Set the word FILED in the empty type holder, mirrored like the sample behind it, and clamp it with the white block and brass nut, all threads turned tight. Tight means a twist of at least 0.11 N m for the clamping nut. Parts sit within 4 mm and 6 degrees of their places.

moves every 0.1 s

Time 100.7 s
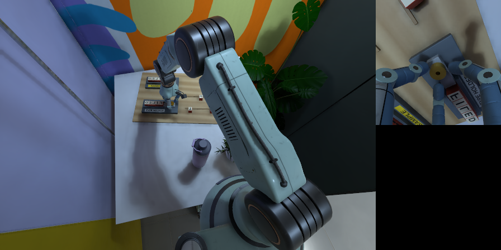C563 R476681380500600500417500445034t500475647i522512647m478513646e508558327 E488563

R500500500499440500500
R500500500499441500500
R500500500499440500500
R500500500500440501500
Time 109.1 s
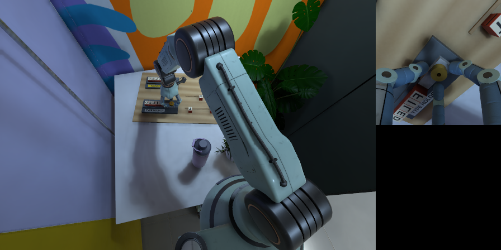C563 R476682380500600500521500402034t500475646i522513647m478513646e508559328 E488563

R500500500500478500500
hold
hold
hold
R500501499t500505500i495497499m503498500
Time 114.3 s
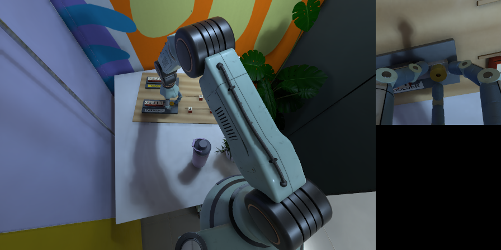C563 R476682380500600500575500434033t500475647i521512646m478512646e508559328 E488563

R500498500500453500500
R500499500500443500500
R500500500499441500500
R500500500499441500500
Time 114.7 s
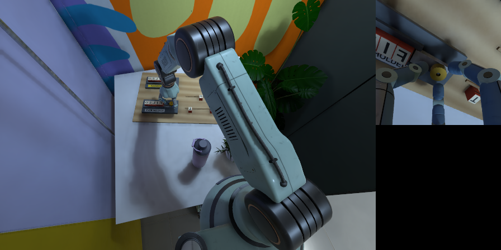C563 R476682380500600500599500513034t500475647i521512646m478513647e508559328 E488563

R500500500499440501500
R500500500500440501500
R501500500500440501500
R500499500499441500500
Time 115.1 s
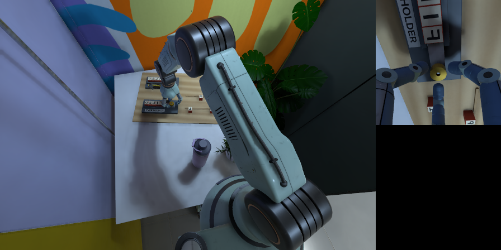C563 R476682380500600500552500586034t500475647i521512646m478513647e508558328 E488563

R500500500499441500500
R500500500500440501500
R500500500500440501500
R500500500500440500500
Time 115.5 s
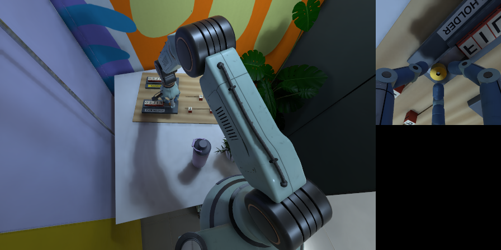C563 R476682380500600500465500594034t500475647i521512646m478513647e508558328 E488563

R500500500499440500500
R500500500499441500500
R500500500500441500500
R500500500500441500500
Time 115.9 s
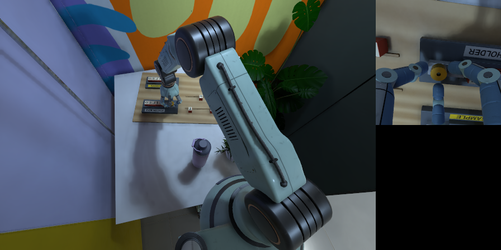C563 R476682379500600500405500532034t500475647i521512646m478513647e508558327 E488563

R500500500499440501500
R500500500499440501500
R500500500500440500500
R500500500500441500500
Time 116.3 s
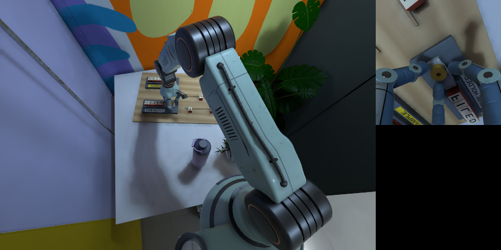C563 R476682379500600500416500445034t500475647i521512646m478513647e508559328 E488563

R500500500500441500500
R500500500500441501500
R500500500500440501500
R500501500500440500500
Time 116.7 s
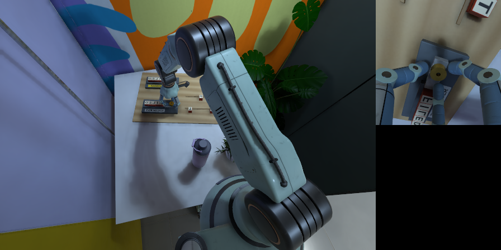C563 R476682380500600500491500400034t500475647i521512646m478513647e508558328 E488563

R500501500500445500500
R500501500499466500500
R500500500500488500500
hold
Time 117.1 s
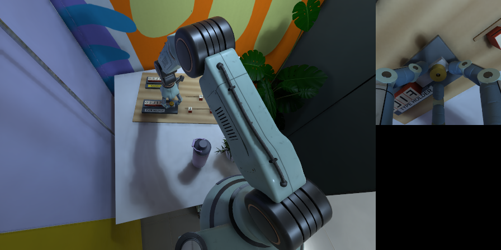C563 R476682379500600500532500405034t500475647i521512646m478513647e508559328 E488563

R500499500500500500500
R500500500
hold
Rt500505500i496498501m505497500
R500501500
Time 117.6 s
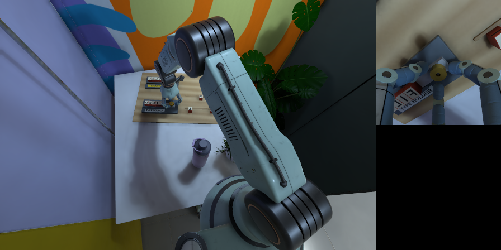C563 R476682380500600500532500405032t500476647i521512646m479512647e508559328 E488563

R500502501t500505500i496498500m505497500
Rt500505500i495497500m505497500
Rt500505500i495497500m505497500
Rt500505500i497499500m501499499
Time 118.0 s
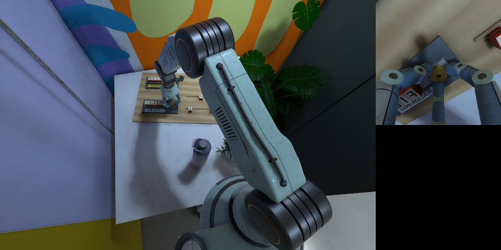C563 R476683380500600500532500405021t500482647i517509648m483510648e508559328 E488563

R500500500500504500500t500502499i496498498m505497498
R500501500500525500500t500505497i492495495m510494495
R500501500501547500500t500508495i488493493m514492493
R500500500501557499500t500509496m513492493
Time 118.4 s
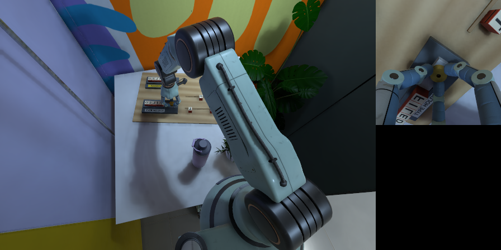C563 R476683380500600500507500400020t500483647i516509647m484510647e508559328 E488563

R500500500500559499500i488494494
R500500500500559500500
R500500500501560500500
R500500500501560500500
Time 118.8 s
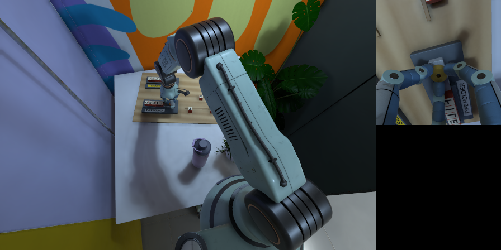C563 R476683380500600500420500440019t500483647i516508647m485510647e508559328 E488563

R500500500500560500500
R500500501500560500500
R500500501500560499500t500509496i488495494m511491494
R500500500500560499500
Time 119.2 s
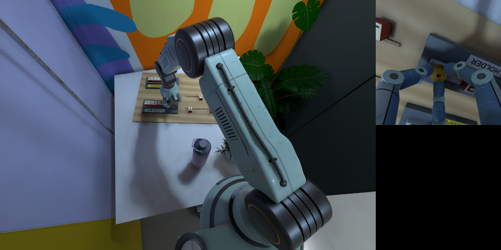C563 R476683380500600500403500525019t500483647i516508647m485509647e508559328 E488563

R500500500501560500500
R500500500501560500500
R500500501500560500500
R500500501500560500500
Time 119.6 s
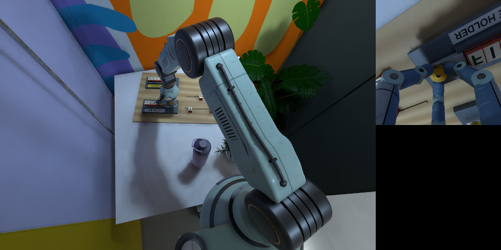C563 R476683380500600500459500591019t500483647i515508646m485509647e508559328 E488563

R500500501501560500500
R500500500501559499500
R500500500500560500500
R500500500500560500500
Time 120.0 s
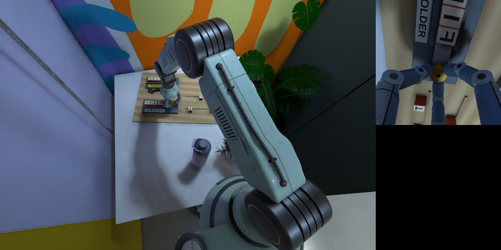C563 R476683380500600500536500593019t500483647i515508646m484509647e508559328 E488563

R500500500501560499500
R500500500501559499500
R500500500501559500500
R500500501501559500500
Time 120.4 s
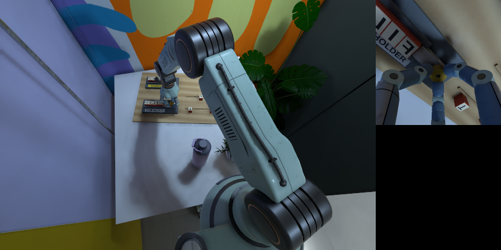C563 R476683380500600500598500519019t500483647i515509646m484509647e508559328 E488563

R500500501500560500500
R500500500500559500500
R500500500501555499500
R500500500501535499500
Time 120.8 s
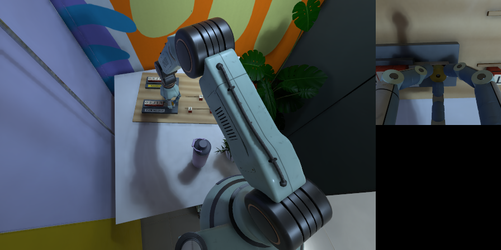C563 R476683380500600500584500445019t500483647i515509646m484509647e508559328 E488563

R500500500500513500500
hold
R500500501500500500500i490494495
Rt500507497i492495497m509494496
Rt500502499i497498499m503498499
R500499500t500499500i501500500m499500500
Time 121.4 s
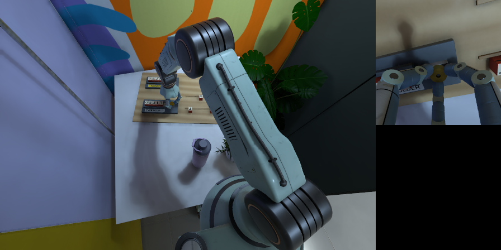C563 R476683380500600500570500429020t500483647i515509647m484509648e508559328 E488563

Rt500497500i503501500m497501500
Rt500495500i504502499m496502499
Rt500493500i506503499m494503499
Rt500495500i504502500m496503499
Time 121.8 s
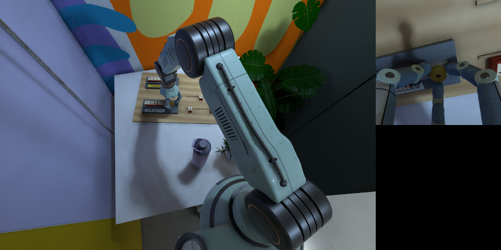C563 R476683380500600500570500429029t500477647i519511646m480511647e508559328 E488563

Rm498501500
hold
Rm501500500
R500500500500496500500
R500499500500477500500
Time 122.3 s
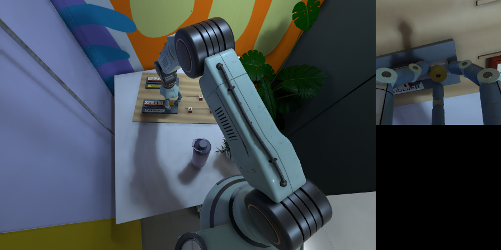C563 R476683380500600500572500431034t500475647i522512647m478513647e508559328 E488563

R500498500500456500500
R500499500499447500500
R500500500499445500500
R500500500500444501500
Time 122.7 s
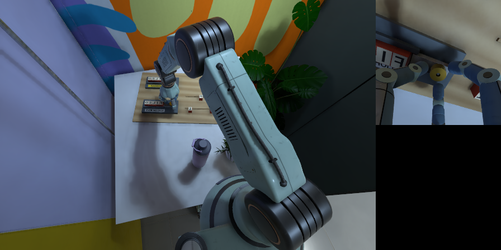C563 R476682380500600500599500486034t500475647i522512647m478513647e508559328 E488563

R500499500500444501500
R500500500499444500500
R500500500499444500500
R500500500500445500500
